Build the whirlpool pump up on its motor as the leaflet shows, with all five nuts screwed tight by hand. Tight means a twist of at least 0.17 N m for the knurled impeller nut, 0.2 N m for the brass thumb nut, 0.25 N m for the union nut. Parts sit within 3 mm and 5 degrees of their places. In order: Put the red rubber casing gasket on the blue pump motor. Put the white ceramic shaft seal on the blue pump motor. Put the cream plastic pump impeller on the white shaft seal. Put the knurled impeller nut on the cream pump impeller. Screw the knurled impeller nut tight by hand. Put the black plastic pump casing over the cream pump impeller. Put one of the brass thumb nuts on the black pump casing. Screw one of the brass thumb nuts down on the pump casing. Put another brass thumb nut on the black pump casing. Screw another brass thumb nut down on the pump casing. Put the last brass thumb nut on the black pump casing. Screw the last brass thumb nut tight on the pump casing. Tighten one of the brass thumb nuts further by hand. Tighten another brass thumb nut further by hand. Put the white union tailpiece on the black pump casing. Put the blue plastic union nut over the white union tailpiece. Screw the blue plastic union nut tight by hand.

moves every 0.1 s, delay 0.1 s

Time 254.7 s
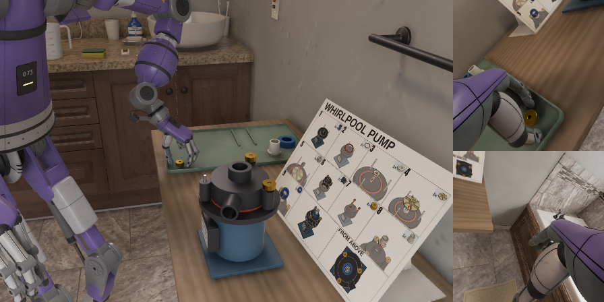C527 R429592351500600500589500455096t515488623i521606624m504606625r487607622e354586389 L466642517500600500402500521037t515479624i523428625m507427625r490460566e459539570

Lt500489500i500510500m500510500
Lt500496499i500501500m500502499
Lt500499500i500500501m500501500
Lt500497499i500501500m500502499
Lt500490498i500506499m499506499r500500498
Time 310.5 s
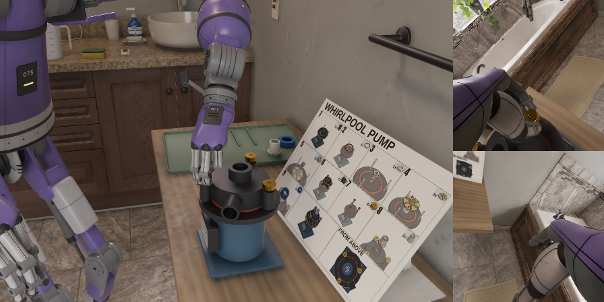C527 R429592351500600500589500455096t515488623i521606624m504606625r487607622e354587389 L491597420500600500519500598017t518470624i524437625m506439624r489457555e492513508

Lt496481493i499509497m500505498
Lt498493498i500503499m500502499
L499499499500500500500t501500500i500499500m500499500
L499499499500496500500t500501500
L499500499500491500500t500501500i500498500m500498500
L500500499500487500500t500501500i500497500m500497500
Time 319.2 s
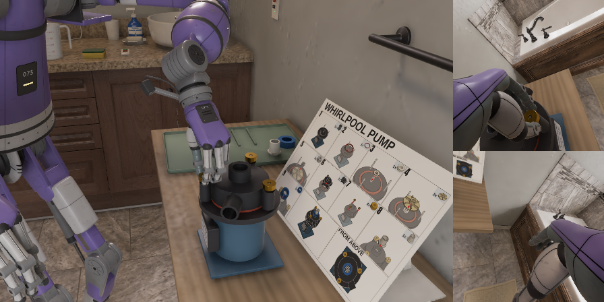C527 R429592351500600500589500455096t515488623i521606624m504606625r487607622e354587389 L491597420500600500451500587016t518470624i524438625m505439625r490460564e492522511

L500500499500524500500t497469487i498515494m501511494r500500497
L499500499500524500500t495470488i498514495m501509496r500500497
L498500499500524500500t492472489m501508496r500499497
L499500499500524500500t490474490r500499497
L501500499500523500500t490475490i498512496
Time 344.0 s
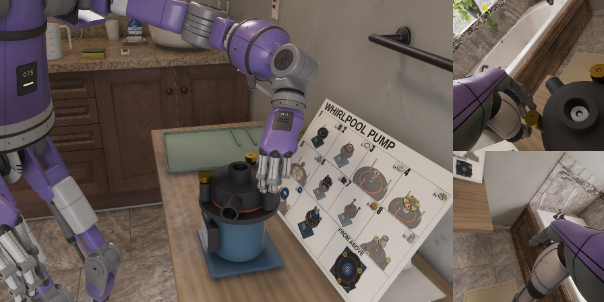C527 R429592351500600500589500455096t515488623i521606624m504606625r487607622e354587389 L522597413500600499528501596015t504467623i524434626m506440625r490459559e488539493

Lt510510501i499496499m501489500r500501504
Lt512509501i499499499m501491500r500501505
Lt506502501m500498501r500501504
L501500501500493500500i500501500r500500503
L501500501501478500500t500498500e505495522
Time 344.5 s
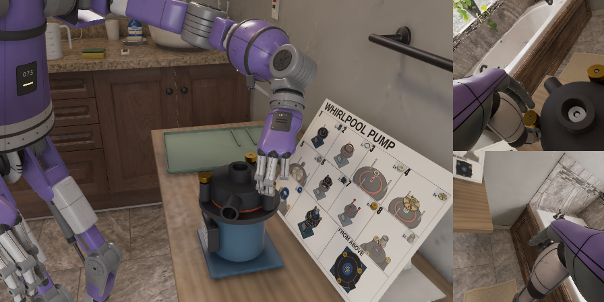C527 R429592351500600500589500455096t515488623i521606624m504606625r487607622e354587389 L521597413500600500527500596032t515477624i523430625m507430625r490460565e488539493

L501500501500465500500
L500499500499460500500t500499500
L499500500499460500500
L499500499499464500500t500498500i500503500m500504499e501501510
L500499499499477500500t500495500i500504500m500506499
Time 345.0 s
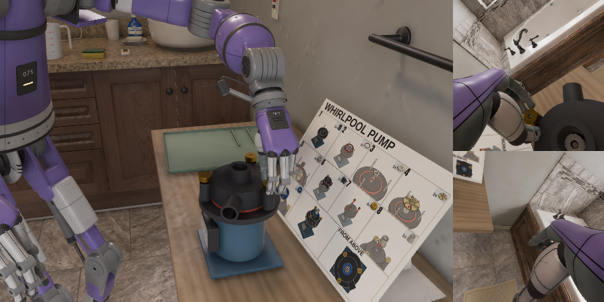C527 R429592351500600500589500455096t515488623i521606624m504606625r487607622e354586389 L522597413500600500467500594030t515475624i524431625m506431626r490460566e490535505

L500501500i500504500
Lt500496500i500505500m500505500
L500501500501502501500t500501500i500504500
L500500500501509500500t500499500i500500499m499500500
L500500500500516500500t501485495i499505498m499505497r500500499
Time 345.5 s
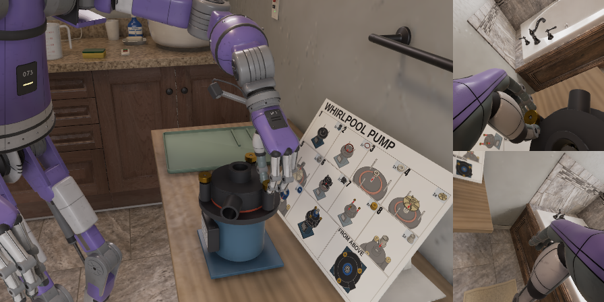C527 R429592351500600500589500455096t515488623i521606624m504606625r487607622e354586389 L522597413500600500457500590021t515473625i524436626m506437626r490460566e490537506

L500501500500520500500t502472490i498511496m499511495r500500497
L500500500500521500500t503468487i498515495m500514494
L499500499500522500500t502468487i498516495m500514494r500500497
L499500499500520500500t501473489i498515495m500512495r500500497
L498500499500512500500t501472489i498516495
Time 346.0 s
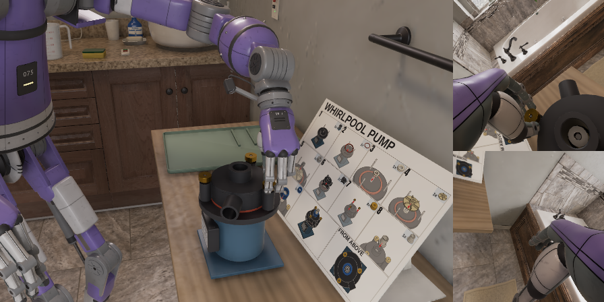C527 R429592351500600500589500455096t515488623i521606624m504606625r487607622e354586389 L522597413500600500490500600016t517469624i524436625m506439624r490460562e489538503

L498500499500505500500r500500497
Lt499474490i498515495m500509496
Lt498476491i497513496m501508497r500499497
L498500499500502500500t498479492i497512496m501507497
L498500500500509500500t498480493i498511496m501506497r500499498
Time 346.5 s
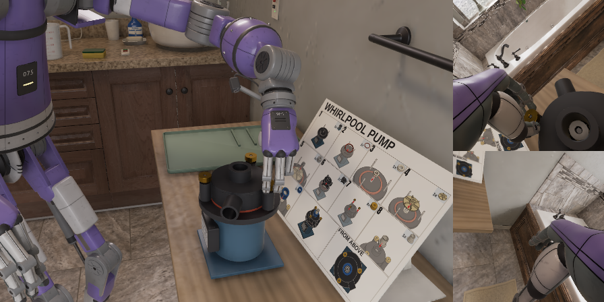C527 R429592351500600500589500455096t515488623i521606624m504606625r487607622e354586389 L522597413500600500498500600017t517469624i524436625m506439624r490459558e489539502

L498500500500517500500t497481493r500499499
L498500499500521500500r500499499
L498500499500520500500r500498499
L498500500500513501500t496478492i498512496m500508497
Lt495477491i498513496
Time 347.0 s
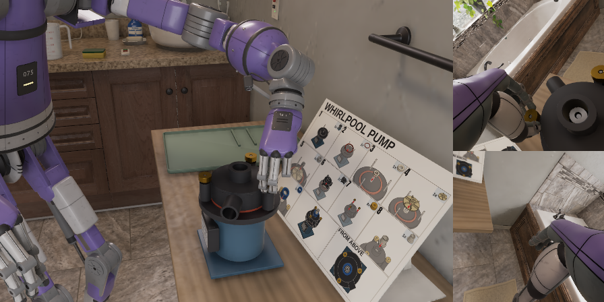C527 R429592351500600500589500455096t515488623i521606624m504606625r487607622e354586389 L522597413500600499525501597016t519469624i524436625m506439624r490457556e488540495

L498500500501502500500t494476491
hold
Lt493476491m500508496
Lt496483494i499510497m500506497
Lt498495498i500503499m500502499
L498500500501496500500t500501500i500499500m500499500
L499500500501480500500t500501500i500498500m500498500
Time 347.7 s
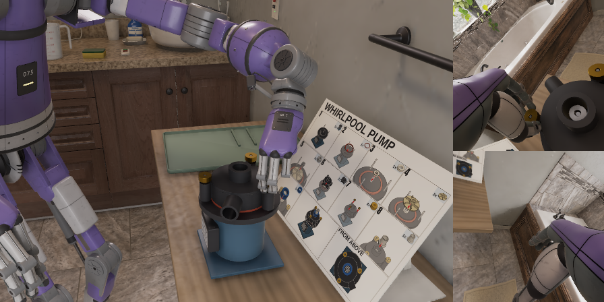C527 R429592351500600500589500455096t515488623i521606624m504606625r487607622e354586389 L522597413500600499527501596017t520469624i523436625m505440624r490456555e487540493

L499500501501464500500t499501500i500498500m501497500e507494532
L499500501500457500500t500501500i500497500m500497500
L499500500499457500500t500502500i500497500m500497500e501502522
L499500500499457500500t500502500e497513511
L500500500499456500500t496499500i500501500m501500501r500503511
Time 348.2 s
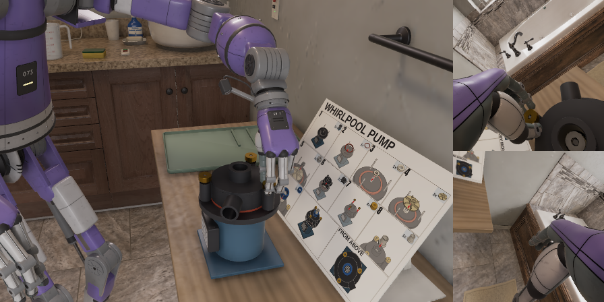C527 R429592351500600500589500455096t515488623i521606624m504606625r487607622e354586389 L521597413500600501472499596024t519472624i523432625m505435624r490456555e489539505

L502498500499469499500t496496500i500504500m501498501
Lr500502508
L501500500t499501500i500504500
L500501500501502500500i500504500
L500501500501509500500t499496499i500501500m500502499
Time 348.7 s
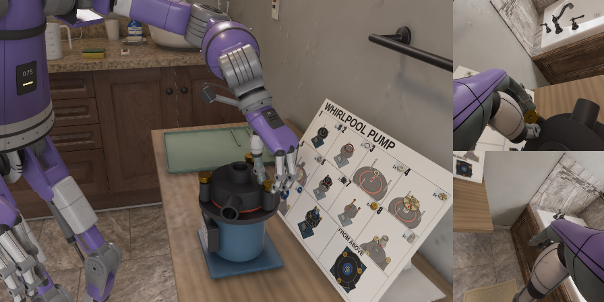C527 R429592351500600500589500455096t515488623i521606624m504606625r487607622e354586389 L522597413500600499435501576023t516472624i523435625m506432625r490460566e488542505

L500500500500516500500t501482495i499507498m500508497r500500498
L500500500500521500500t502479494i499508497m500510497r500500497
L501499500500523500500t501483495m500506498r500500497
L501499499500524500500t500481494i499510497m500506498r500500497
L500500499499523500500t499478492i498512496m500508497r500500497
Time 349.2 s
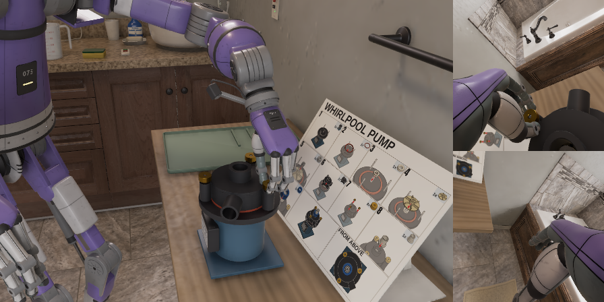C527 R429592351500600500589500455096t515488623i521606624m504606625r487607622e354586389 L521597413500600500458500591018t518469624i524436625m506437624r490460563e488541506

L500500499499523500500t498475490i498513495m500509496r500500497
L500500499500524500500t497472489i498514495m499509496r500500497
L499500499500524500500t496470487i498516494m499510495r500499497
L500500500500524500500t494471487m500509496
L500500500500524500500t493473488i498514495r500499498
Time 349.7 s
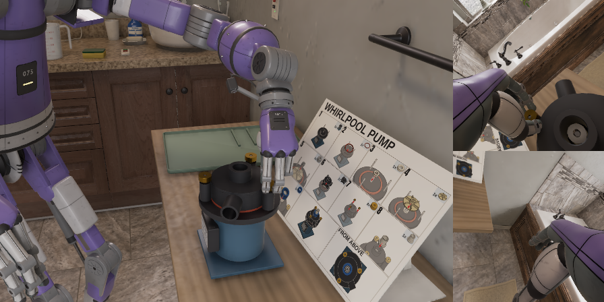C527 R429592351500600500589500455096t515488623i521606624m504606625r487607622e354586389 L521597413500600500498500600015t522467624i524437625m505438623r490459558e488542501

L500499499500522500500t491475489i498513495r500499498
L500499499500515500500
Lt487477490i498512496m501508497r500499499
Lt486477491i499510497
L502499500500501499500t486478490
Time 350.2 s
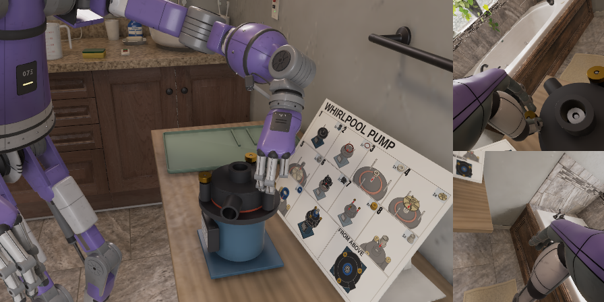C527 R429592351500600500589500455096t515488623i521606624m504606625r487607622e354586389 L521597413499600499527501596013t523466623i523439624m506437624r490458556e487542493

Lt487479491i499506498
Lt487480491i499504499
Lt492484494i499503499m500508497
Lt495494498i500501499m500503499
Lt500501500i500500499m500499500
Li500499500
Lt499501500i500499500m500498500
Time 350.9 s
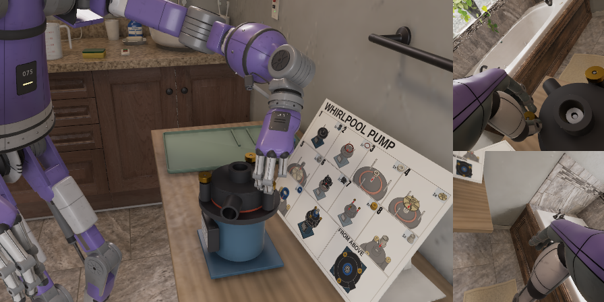C527 R429592351500600500589500455096t515488623i521606624m504606625r487607622e354586389 L521597413499600499528501596015t522468624i524440623m506436624r490457556e487542494

L503500500t498501500i500498500m500498500
Lt497505500i500496500m500495500r500500501
Lt494506500i500493501m500497500r500501505
Lt493506500i499492501m500498500r500503506
Lt495503500i499496501m500499501r500502507
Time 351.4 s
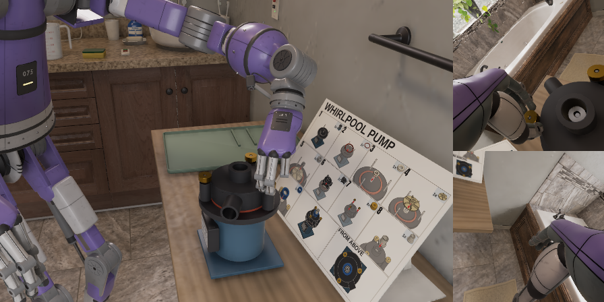C527 R429592351500600500589500455096t515488623i521606624m504606625r487607622e354586389 L521597413500600499528501596026t520474624i524434624m506431624r490458557e487542493

L500499500t497502501i500498501m500498501r500501505
L500490501501499500500r500500504
L500479502501497500500
L498474510500491500500e509488527
L496478520500484500500
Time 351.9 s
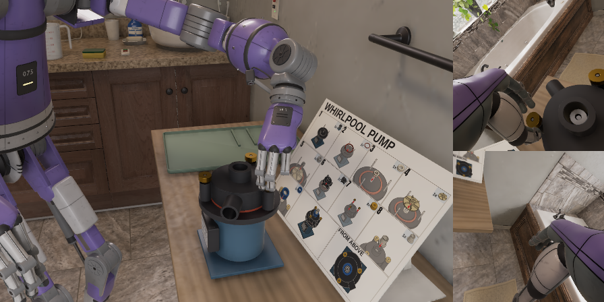C527 R429592351500600500589500455096t515488623i521606624m504606625r487607622e354586389 L521593413500600500526500597033t515477625i524429626m506429625r490460566e487540494

L493486528500481500500
L492491530500480500500
L491495531500480501500
L491497531500480501500
L491501532500480501500
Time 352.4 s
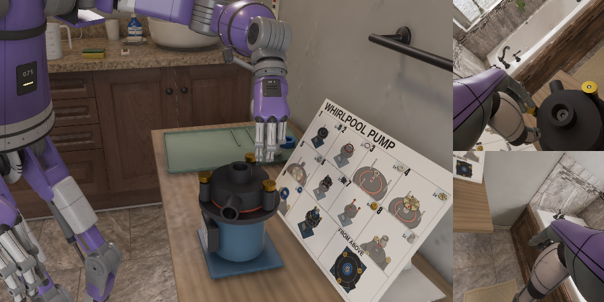C527 R429592351500600500589500455096t515488623i521606624m504606625r487607622e354586389 L518586426501600500494500600033t515477625i524429626m506429625r490460566e489537518

L492505532500480501500
L494510525500482500500
L495514519500484500500
L497510510500490500500
L499505504
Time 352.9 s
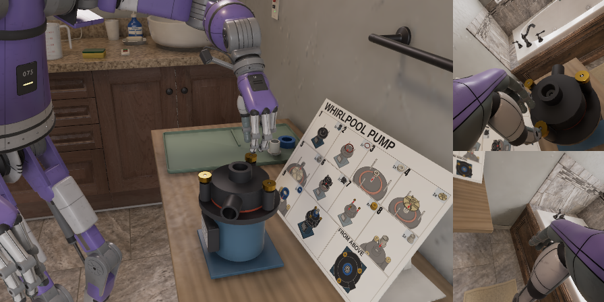C527 R429592351500600500589500455096t515488623i521606624m504606625r487607622e354586389 L514589440500600500462500593033t515477625i524429626m506429625r490460566e486537534

hold
hold
L500507500t500498500i500502500m500502500
L500513500e500502499
L500517500500500501500
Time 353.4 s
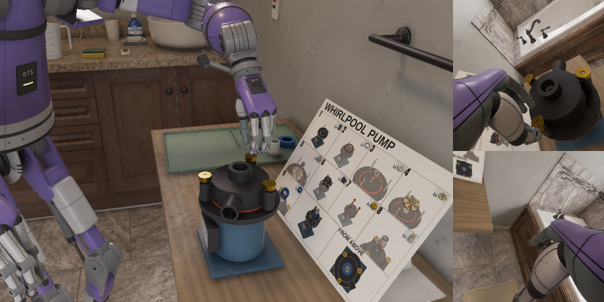C527 R429592351500600500589500455096t515488623i521606624m504606625r487607622e354586389 L514591441500600500459500591032t515477625i524430626m506430625r490460566e485538535

L500515500500497501500
L500510500500481500500e497513498
L500504500501463500500
L500500500500450499500
L501499499500444499500
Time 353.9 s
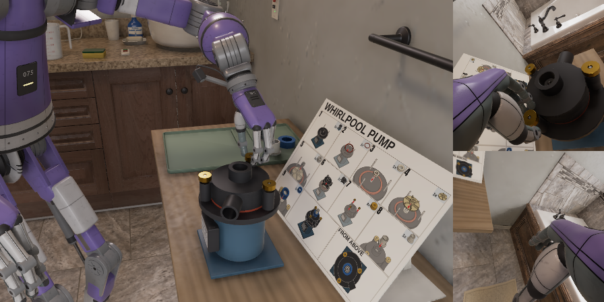C527 R429592351500600500589500455096t515488623i521606624m504606625r487607622e354587389 L514597441499600501438499579029t515476625i524431626m506431625r490460566e484542534

L501499499500443499500
L500499500500442499500e502516453
L500499500501442499500
L500499500501443500500
L499501500501444500500e497505447
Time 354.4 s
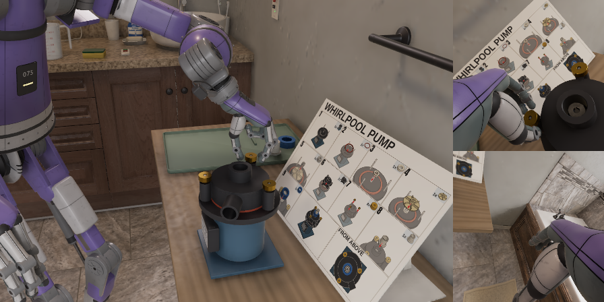C527 R429592351500600500589500455096t515488623i521606624m504606625r487607622e354587389 L515597441500600499400500492029t515476625i524431626m506431625r490460566e485551516

L499501500501447500500e507475453
L500499500502447500500e512454455
L501499501502445500500e508453456
L500498501501454500500t500494500i500506500m500505500e501467464
L500498500500473500500
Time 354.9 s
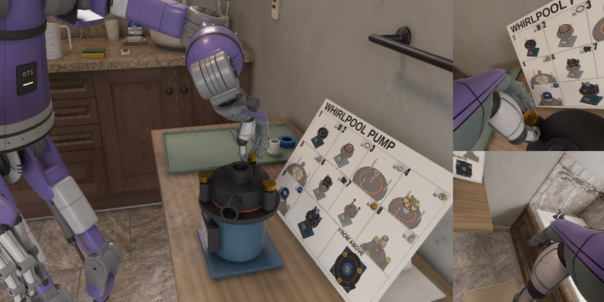C527 R429592351500600500589500455096t515488623i521606624m504606625r487607622e354587389 L514597441500600500449500414029t514475625i524431626m506431625r490460566e487540492

Lt501494500i500506500m500505500e500491493
Lt500498500i500502500
L500500501501510500500t501488496i499505498m500504498r500500499
L501500501500529500500t502478492i498510496m500508496r500500497
L501500501500544500500t502475491i498511496m500509496
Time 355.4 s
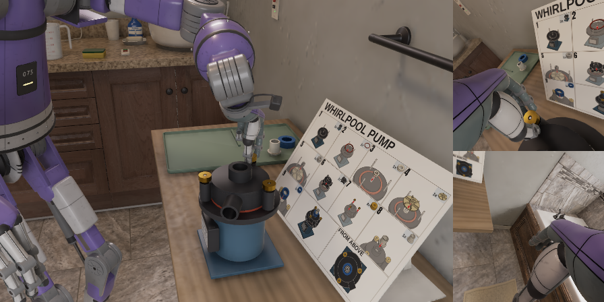C527 R429592351500600500589500455096t515488623i521606624m504606625r487607622e354586389 L514597441500600500466500406019t515471625i524437626m506437625r490460566e487535488

L501499501500550500500r500500497e510485534
L501499501500552500500t502475491i498512496m499510496r500500497
L501500501500553500500i498511496
L501499500500552500500t502476491r500500497e504486543
L501499500500552500500
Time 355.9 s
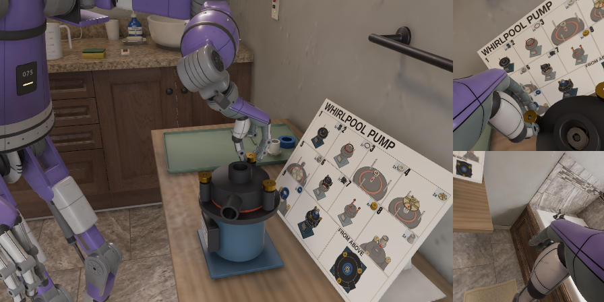C527 R429592351500600500589500455096t515488623i521606624m504606625r487607622e354586389 L514597441500600500407500463017t515470624i524438625m506438624r490460561e491529505

L501499500500552500500t502477492i498510497m500508497r500499497e499486544
L501499500499553500500
L501500500499553500500e495488538
L500500500499553500500t501478493r500499499
L500500500499548500500t501479493m500508497
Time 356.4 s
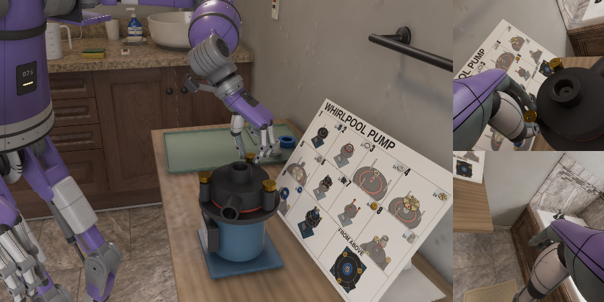C527 R429592351500600500589500455096t515488623i521606624m504606625r487607622e354586389 L514597441500600501414499551017t515470624i524438625m505438625r490459557e490523525

L500500500499540501500t500480493r500499499
L500500500499534501500m501508497r500499499e500483500
L500500499500529500500t500481494i499510497m501507497
L500500499500527499500
L500499499500525500500t499481494
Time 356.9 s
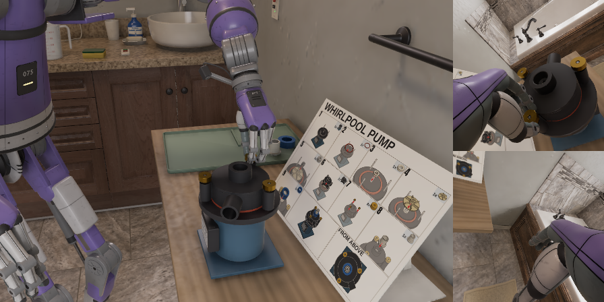C527 R429592351500600500589500455096t515488623i521606624m504606625r487607622e354586389 L514597441499600500466499594017t516469624i524437625m506437625r490457556e490516529

L499499499499524500500
L499500499499524500500
L499499499499517500500
hold
hold
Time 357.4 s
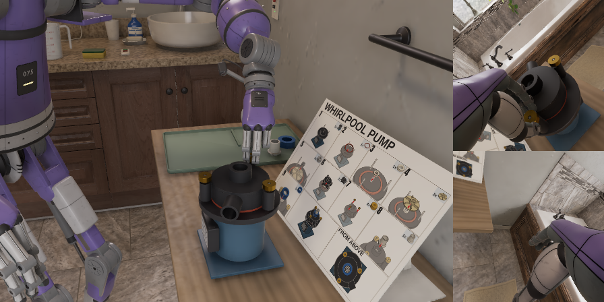C527 R429592351500600500589500455096t515488623i521606624m504606625r487607622e354586389 L514597441500600500504500600018t517470625i524438625m506437625r490457556e490523528

L499500499500501500500t496481493i498509497
hold
hold
Lt497483495i499508498m500505498
L500499499501498500500t499493498i500503499m500502499
L500500499501490500500t500501500i500499500m500499500e501485499
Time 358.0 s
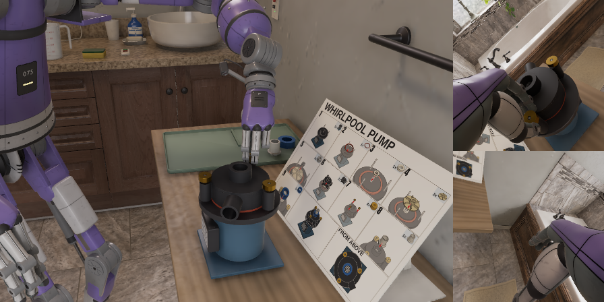C527 R429592351500600500589500455096t515488623i521606624m504606625r487607622e354586389 L514597441500600499506501600018t517470624i524438625m506437625r490457556e490523528

L500500500501481499500t500501500m500499500
L500500500500476499500t500501500i500498500m500498500
L500500500500475500500t500501500i500497500m500498500e500480496
L499500501500474501500t500503500i500496500m500496500e499495502
L499500500500473501500t500503500m500498500e498513510
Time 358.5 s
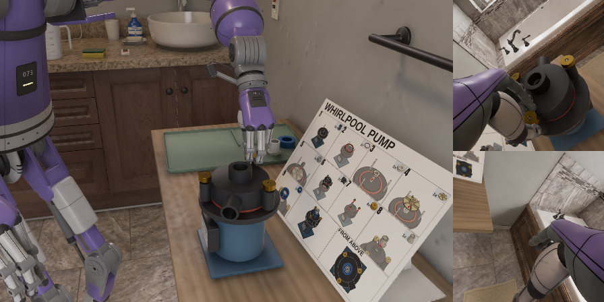C527 R429592351500600500589500455096t515488623i521606624m504606625r487607622e354587389 L514597441500600500475500597023t516473625i524436625m506435625r490457556e490513527

L501500500500472500500t500502500i500497500m500498500r500501503e498526511
L502500500500468499500t499500500r500502506
L502500501500459499500r500503507
L501499499500452499500r500501506
L501500499500449499500r500500504
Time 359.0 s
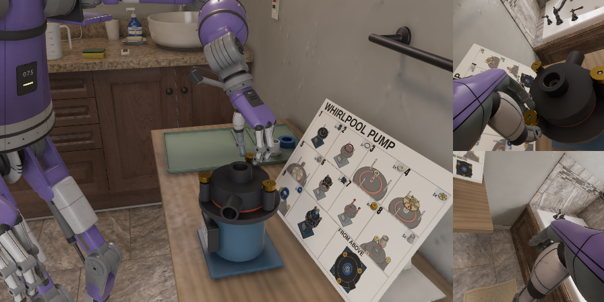C527 R429592351500600500589500455096t515488623i521606624m504606625r487607622e354587389 L514597441499600500427499569029t516475625i524431625m506432625r490459561e490523529

L500500499500448499500m500499501
L500501500500449500500e503511459
L499500500501456500500t500495500i500504500m500504500r500500501
L499500500501474500500t500494500i500505500m500506500
Lt500497500i500505500
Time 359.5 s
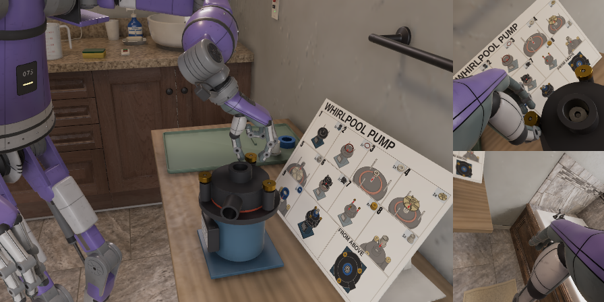C527 R429592351500600500589500455096t515488623i521606624m504606625r487607622e354586389 L515597441500600499401500489027t515474625i524432625m506432625r490459565e491529512

L500501501501500500500t500501500i500505500m500505500
L500501501501510500500t500490497i499503499m500504498
L500501500501530500500t502477493i498508497m499508496r500500497e500492524
L500500500500548500500t503469488i498512495m499511494
L500499500500556501500t502471489r500500497e496487544
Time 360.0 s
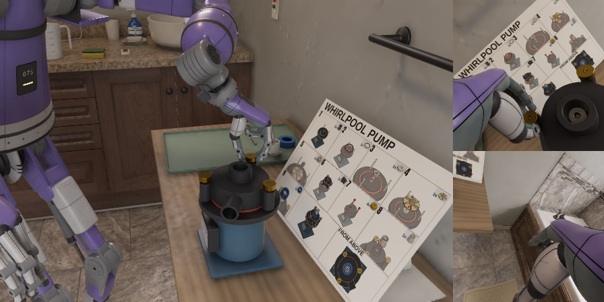C527 R429592351500600500589500455096t515488623i521606624m504606625r487607622e354586389 L514597441500600500400500499018t516471624i523437625m506438625r490459565e491529514

L501499499499553500500t499473489i498513495m500511495r500500497
L501499498499542500500t495474490i498515495m501510496
L500499498499530500500t493475490r500500497e498490514
L499499498499525500500t491476490i499514495m501507497r500499497
L499499498499524500500t490477491i499513496
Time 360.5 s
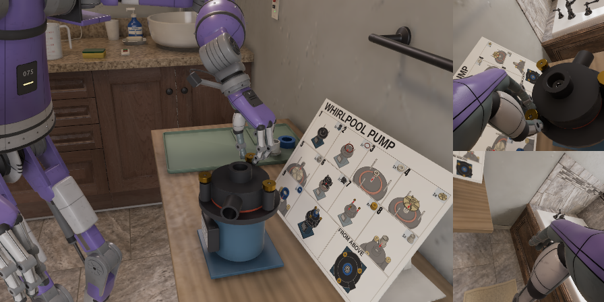C527 R429592351500600500589500455096t515488623i521606624m504606625r487607622e354586389 L515597442500600501429500570015t522468624i523436625m506440624r490459560e489524530

L498499498500524501500t490478491i498512496m500506497r500499497
L498499498500525501500t489479492
L498499498499525500500t488480493m501506498r500499498
L498499498499524500500t487481493m501505498
L498499498500524500500i499512496
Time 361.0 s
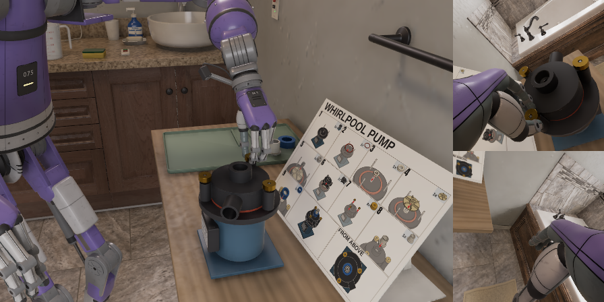C527 R429592351500600500589500455096t515488623i521606624m504606625r487607622e354587389 L515597442500600500463500593016t522468624i523436625m505440624r490458556e489520531

L497499498500524501500
L496499497499524501500t495482493m501504498r500499500
L494499498499521501500t504487496i499515496m500504499
L493500499500514501500t511489497i499511497m500504498
Lt512490498
